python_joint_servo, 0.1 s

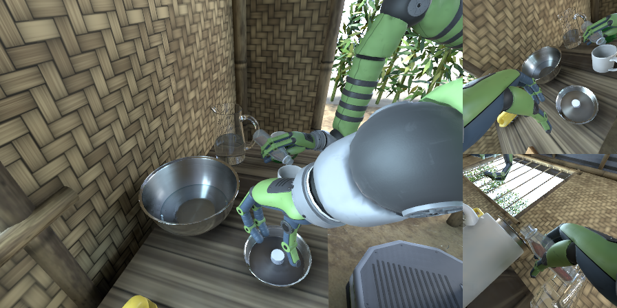R joints -23 70 -17 109 -14 -89 -18, 715 34 98, 83 28 -48, 32 46 83, 17, tips 15 26 148, 23 62 143, 6 55 143. L joints 42 25 26 103 -2 23 -53, 631 407 202, 0 0 -100, -89 46 0, 47, tips 14 -10 146, 23 -72 144, 6 -72 144. Torso joints 513. Camera 616 634 528, 28 -77 -56, -95 -31 -5
right.servo_j([-0.404, 1.227, -0.298, 1.901, -0.246, -1.549, -0.316])
right.gripper.move(0.017)
right.move_thumb(0.015, 0.026, 0.148)
right.move_index(0.023, 0.062, 0.143)
right.move_middle(0.006, 0.055, 0.143)
left.servo_j([0.737, 0.443, 0.459, 1.802, -0.029, 0.396, -0.924])
left.gripper.move(0.047)
left.move_thumb(0.014, -0.010, 0.146)
left.move_index(0.023, -0.072, 0.144)
left.move_middle(0.006, -0.072, 0.144)
torso.move(0.513)

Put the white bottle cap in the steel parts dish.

right.servo_j([-0.443, 1.242, -0.344, 1.899, -0.235, -1.596, -0.397])
right.gripper.move(0.002)
right.move_thumb(0.016, 0.042, 0.147)
right.move_index(0.021, 0.049, 0.140)
right.move_middle(0.005, 0.048, 0.141)
left.move_thumb(0.014, -0.009, 0.146)
left.move_middle(0.006, -0.073, 0.144)
